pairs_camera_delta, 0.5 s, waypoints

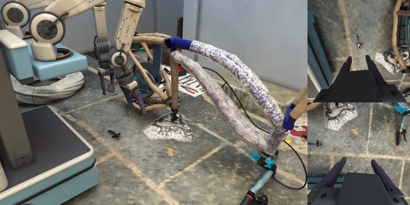R -69 26 1086, 27 81 52, 63 26 -73, 80. L -246 -61 1388, 4 90 43, 76 -31 57, 44. Camera 889, -1 -88 -47

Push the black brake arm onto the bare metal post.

R: position x=+1 y=+115 z=+62 | L: position x=+1 y=+116 z=+62 rotation rx=+0.0 ry=+0.1 rz=+0.0
